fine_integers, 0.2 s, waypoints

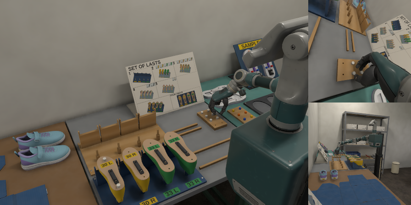R 600 -391 50, 0 0 -100, 63 78 0, 19, tips 15 30 125, 24 64 126, 7 63 125, -10 40 66, -21 39 59. Base. Camera -223 546 880, 71 -46 -53, -56 -83 -3
60034,-39149,4994,10526,29587,-29,1874,1526,3005,12452,2403,6411,12565,668,6346,12518,-985,4026,6567,-2132,3886,5948,0,0,0

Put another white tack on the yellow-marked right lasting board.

59981,-39160,4541,10534,29584,-33,1874,1543,3008,12455,2401,6417,12564,670,6340,12521,-988,4030,6584,-2104,3889,6001,3,4,-2
